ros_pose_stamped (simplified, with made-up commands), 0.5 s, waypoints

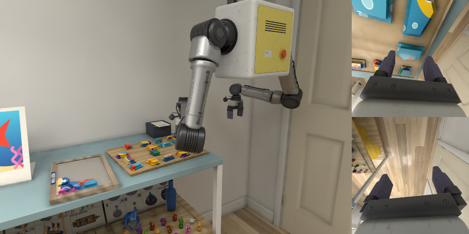R 339 -356 940, 0 0 -100, 0 -100 0, 94. L 270 140 915, 0 1 -100, -7 -100 -1, 66. Base. Camera -565 892 1287, 75 -62 -23, -64 -77 -2
right_pose: {position: {x: 0.3387, y: -0.3562, z: 0.9403}, orientation: {x: 1.000, y: 0.000, z: 0.000, w: 0.001}}
right_gripper: {position: 0.0940}
left_pose: {position: {x: 0.2699, y: 0.1402, z: 0.9146}, orientation: {x: -0.999, y: 0.037, z: -0.001, w: 0.004}}
left_gripper: {position: 0.0657}
base: {forward: 0.0000, left: 0.0000, turn_left: 0.000}

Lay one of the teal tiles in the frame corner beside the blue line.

right_pose: {position: {x: 0.3382, y: -0.3558, z: 0.9401}, orientation: {x: 1.000, y: 0.000, z: 0.000, w: 0.000}}
left_pose: {position: {x: 0.2701, y: 0.1424, z: 0.8876}, orientation: {x: -0.999, y: 0.036, z: -0.001, w: 0.002}}
